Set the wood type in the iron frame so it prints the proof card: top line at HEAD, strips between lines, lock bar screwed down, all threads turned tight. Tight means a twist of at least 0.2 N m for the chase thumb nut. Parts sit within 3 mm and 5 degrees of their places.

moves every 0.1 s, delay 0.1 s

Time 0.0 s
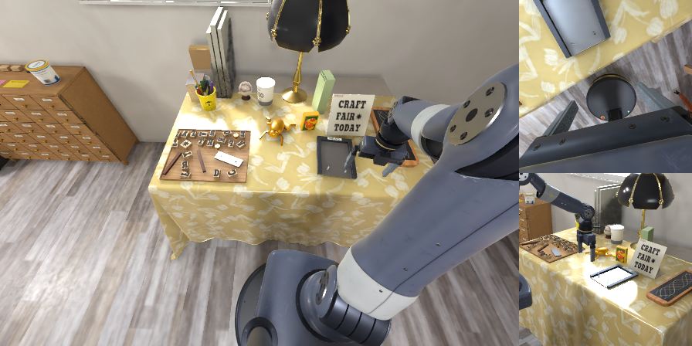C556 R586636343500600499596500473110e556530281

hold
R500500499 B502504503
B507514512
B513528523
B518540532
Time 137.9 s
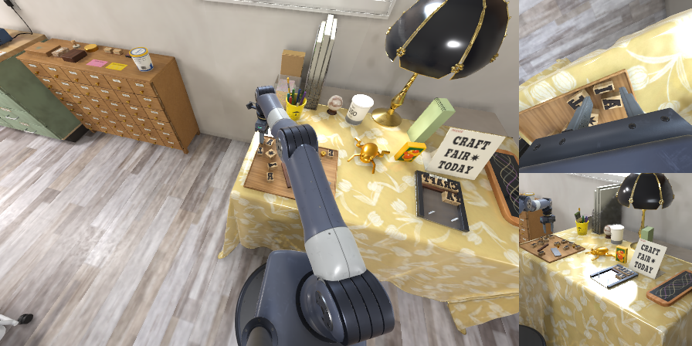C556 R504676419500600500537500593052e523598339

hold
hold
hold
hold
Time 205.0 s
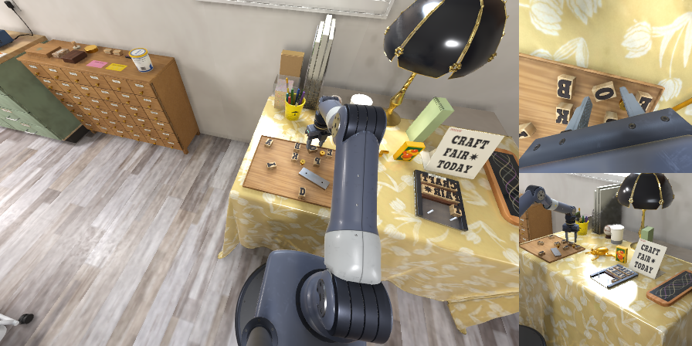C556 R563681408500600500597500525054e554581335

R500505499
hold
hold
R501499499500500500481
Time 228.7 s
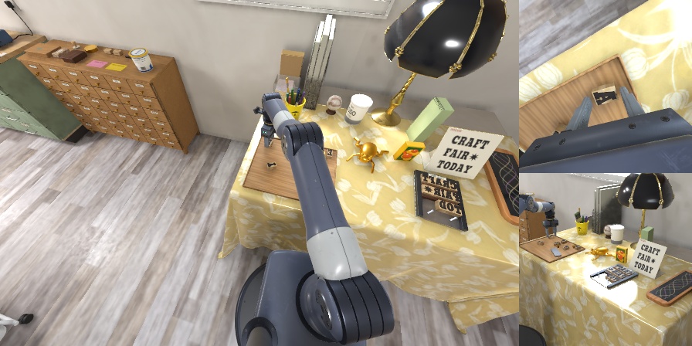C556 R510683418500600500544500590054e526597339

hold
R500499499500500500481
hold
hold
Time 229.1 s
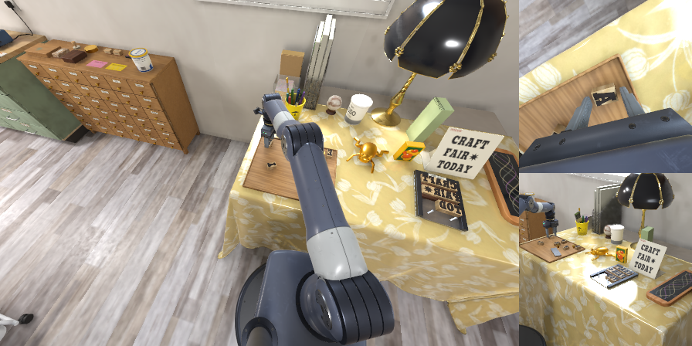C556 R510683418500600500544500590049e526597340

R501499499
hold
hold
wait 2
R501493499
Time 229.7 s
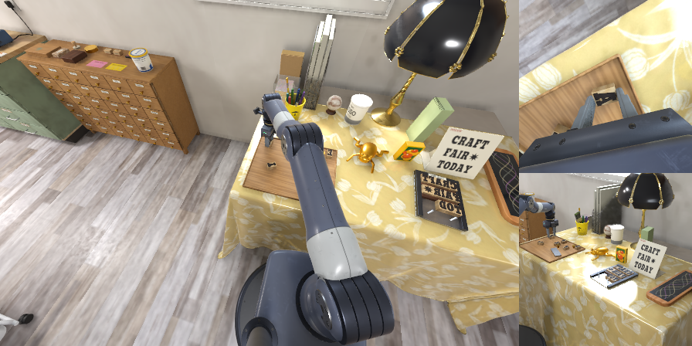C556 R510683418500600500544500590041e526597340

R501486499
R502474498
R506468496
R517474490
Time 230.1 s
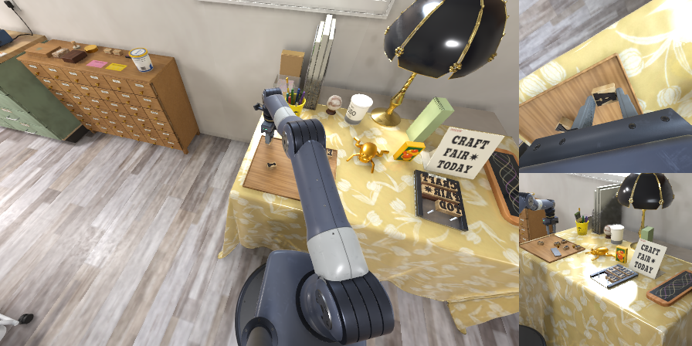C556 R511674418500600500544500590041e527590338

R530486484
R543494478
R552498473500499500500
R557499470
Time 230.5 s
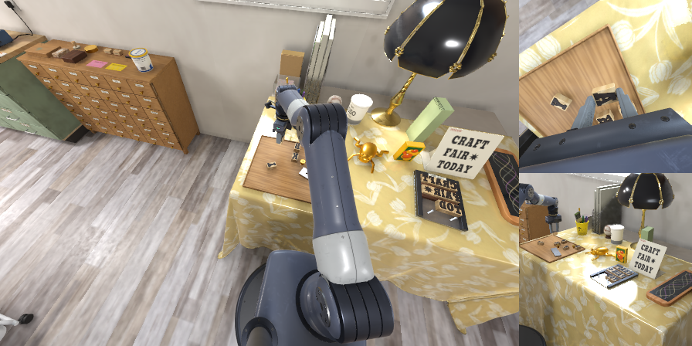C556 R526671410500600500544500590041e533578335

R560498470
R560499470
R560499469500499499500
R560499469
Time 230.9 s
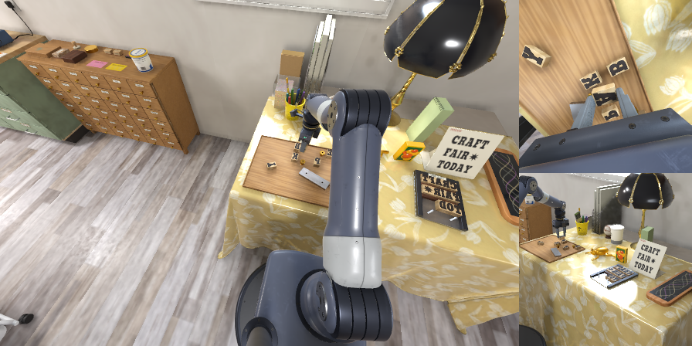C556 R552671397500600500543500590041e546565328

R559499470
R560499469500499500500
R560499468
R560499468
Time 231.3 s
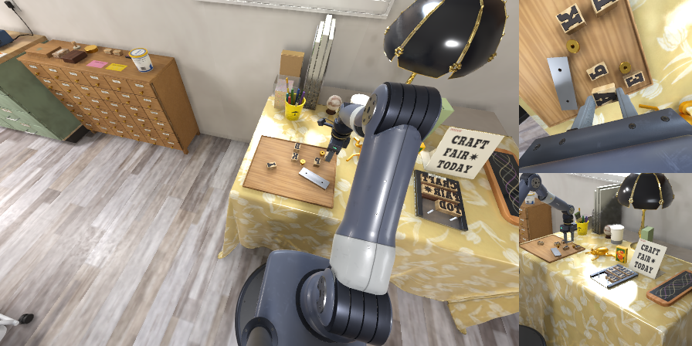C556 R577670384499600501541500591041e560559321

R561499469499499499500
R559499470
R559500469
R560500468
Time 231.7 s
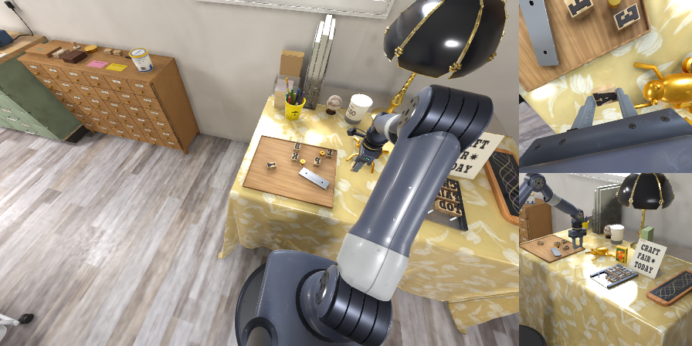C556 R604670371500600500540500591041e573557315

R560499469500499499500
R559499469
R559499469500499500500
R558499469
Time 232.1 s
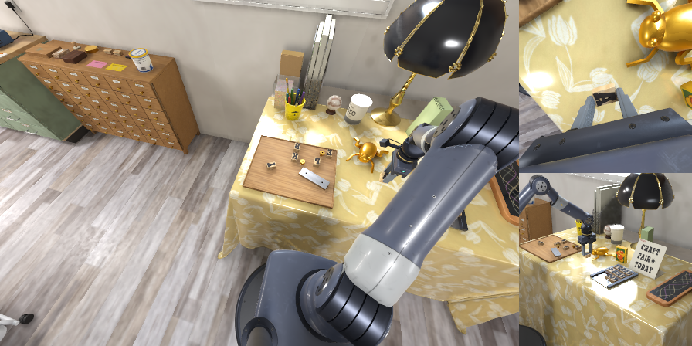C556 R630671357500600500539500592041e587558308

R558500469
R556500470500499499500
R553499472
R548499475
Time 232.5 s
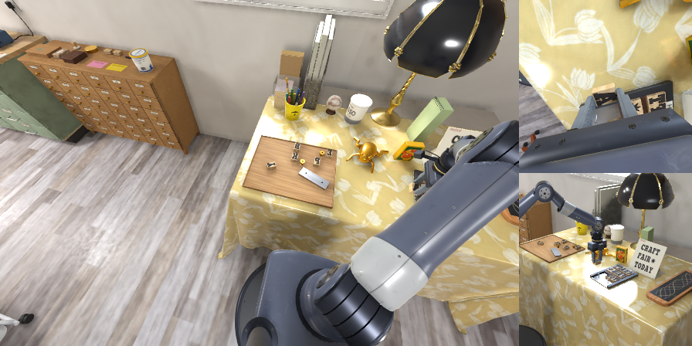C556 R658671343499600500538500592041e603566299

R539499480
R528499485
R518501489
R509505494
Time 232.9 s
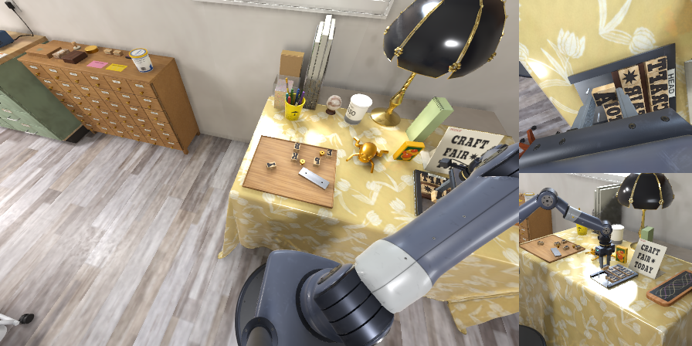C556 R671671337499600500538500592041e609571296

R503508498
R501507499
R500505499
R499503500
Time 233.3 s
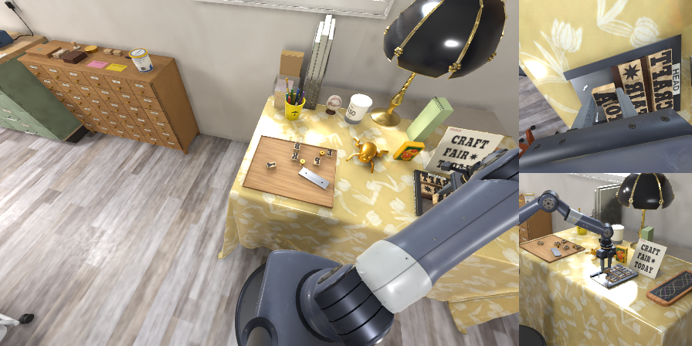C556 R673674336500600500538500592041e611574296

hold
hold
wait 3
R498499500
hold
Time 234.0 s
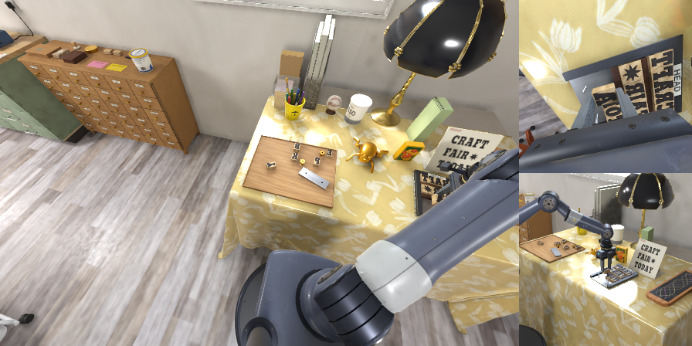C556 R673675336500600500538500592041e611574296

hold
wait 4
R500503498500499500500
R500507498
R500510499
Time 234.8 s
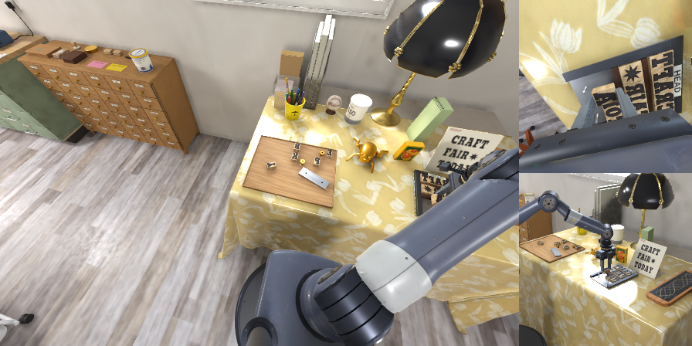C556 R673676336500600500537500593041e612575296

R499512499
R499512499
R500509499
R501505500
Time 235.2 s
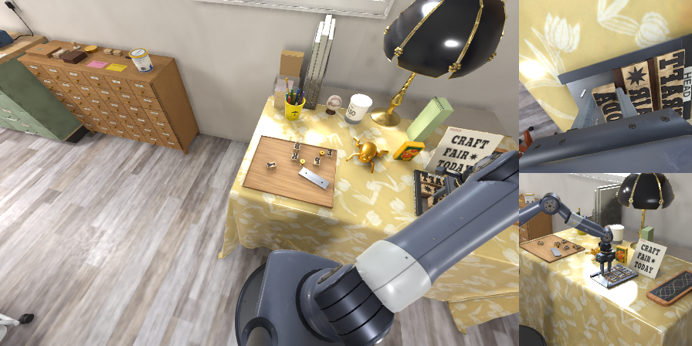C556 R673681335499600500537500593041e612577297

R502502501
R502500501
R501500500
hold
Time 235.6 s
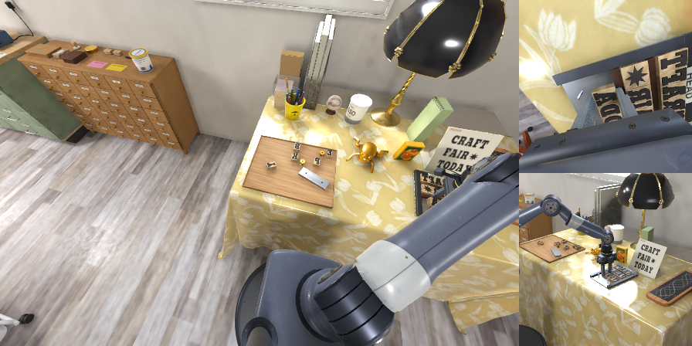C556 R674682336499600500537500593041e613579297

hold
R500499499500500499510
R500498499500500499505
hold
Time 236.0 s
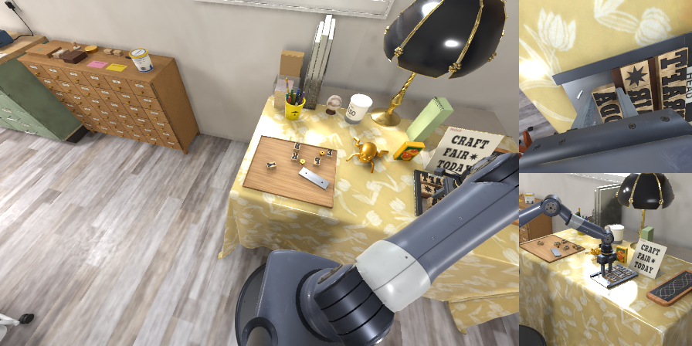C556 R674682336500600500537500593046e613579297

R499497500
R499494500
R499489500
R497484500
